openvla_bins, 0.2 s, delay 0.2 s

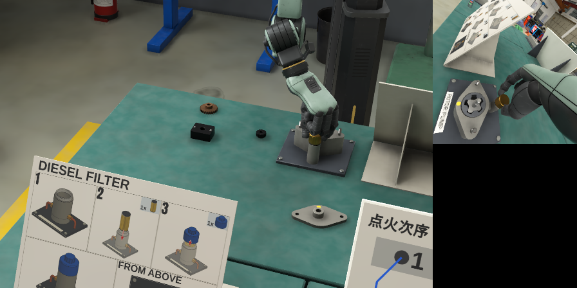R 251 -26 1815, -2 82 56, 66 43 -61, 8, tips 7 37 149, 33 73 150, 8 54 84, -13 51 75. Base. Camera 1099, 2 -82 -57

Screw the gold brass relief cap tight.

128 128 128 128 128 128 0 130 128 127 126 128 128 128 128 128 128 128 128 128 128 128
